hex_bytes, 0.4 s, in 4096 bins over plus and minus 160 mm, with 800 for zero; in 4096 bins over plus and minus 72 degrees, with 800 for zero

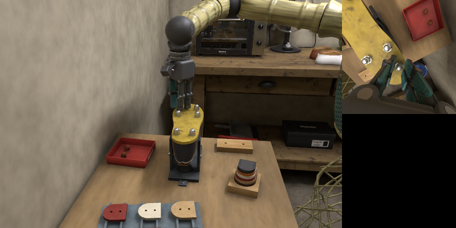R 25 363 888, 0 100 0, -57 0 82, 24. Camera 535, -1 41 91, 100 2 0

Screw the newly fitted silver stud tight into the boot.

8047FD7F48028007EAFFF
